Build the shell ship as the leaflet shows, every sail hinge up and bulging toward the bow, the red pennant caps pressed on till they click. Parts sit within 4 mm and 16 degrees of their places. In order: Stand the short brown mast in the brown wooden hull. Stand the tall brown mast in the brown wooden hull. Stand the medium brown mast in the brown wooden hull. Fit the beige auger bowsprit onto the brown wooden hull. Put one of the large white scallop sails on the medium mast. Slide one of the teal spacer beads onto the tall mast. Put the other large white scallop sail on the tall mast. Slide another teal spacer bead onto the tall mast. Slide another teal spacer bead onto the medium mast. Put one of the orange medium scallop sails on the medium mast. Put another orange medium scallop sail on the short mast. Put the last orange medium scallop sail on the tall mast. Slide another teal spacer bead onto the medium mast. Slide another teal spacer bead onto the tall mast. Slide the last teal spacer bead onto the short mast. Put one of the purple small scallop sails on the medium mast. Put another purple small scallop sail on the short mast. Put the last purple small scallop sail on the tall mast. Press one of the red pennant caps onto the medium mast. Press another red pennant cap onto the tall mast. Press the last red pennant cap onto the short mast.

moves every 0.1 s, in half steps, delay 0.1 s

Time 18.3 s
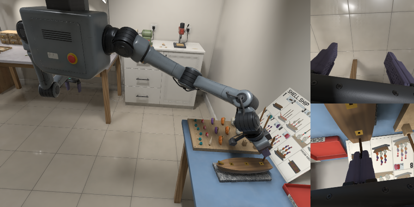C531 R625639394564577505492500600004e547587462 L345683595500600500403500525094e349635505

hold
R500504500
R498510499
R497512500
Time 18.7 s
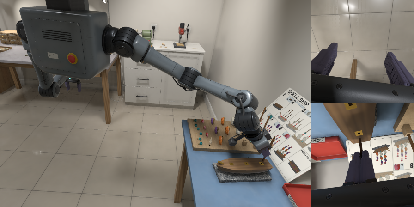C531 R625639394564577505492500600004e547587462 L345683595500600500403500525094e349635505

R498512499
R498512499
R500510500
R500510500
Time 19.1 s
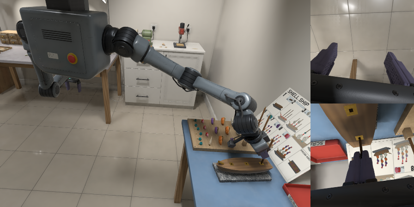C531 R624642394564577505492500600004e547588462 L345683595500600500403500525094e349635505

R500510500
R500512500
R500512500
R500512500e503494502
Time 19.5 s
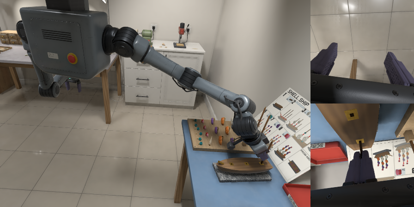C531 R624644394564577505493500600004e547588463 L345683595500600500403500525094e349635505

R499512502
R500510500
R500512500500500500500
R500510500
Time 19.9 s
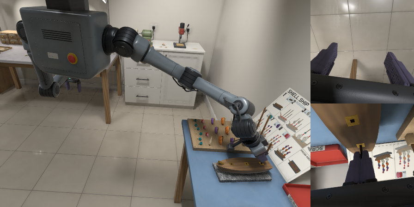C531 R624647394564577505493500600004e547587462 L345683595500600500403500525094e349635505

R499510502500500500522
R500508500
R500506500
hold
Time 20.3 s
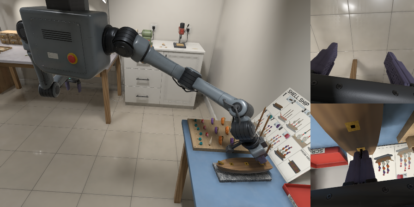C531 R624649394564576505493500600004e547588462 L345683595500600500403500525094e349635505

hold
R500500500
hold
hold
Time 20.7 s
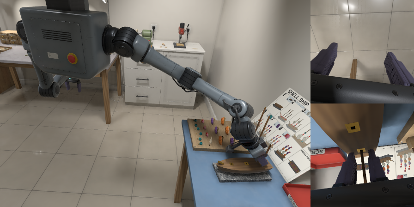C531 R624649394564576505493500600026e547588462 L345683595500600500403500525094e349635505

hold
hold
hold
R473492502
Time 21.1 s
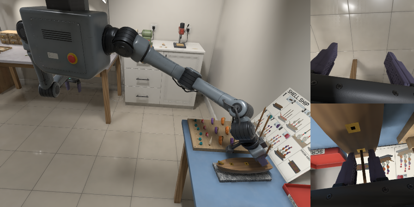C531 R624649394564577505493500600026e547588462 L345683595500600500403500525094e349635505

R453484509
R467478540500504503500
R496474572499506504500e493506565
R520476590500506503500
